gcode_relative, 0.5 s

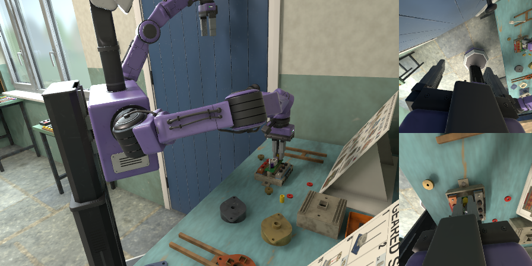R 578 -163 64, 0 0 -100, 57 -82 0, 13. L 508 300 503, 0 0 -100, 0 -100 0, 94. Base. Camera 25 -925 543, 29 88 -37, 94 -34 -8

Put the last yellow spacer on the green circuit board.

T1 G91 G1 X-0.4 Y-0.4 Z21.3 A0.0 B0.0 C0.0 S29.7
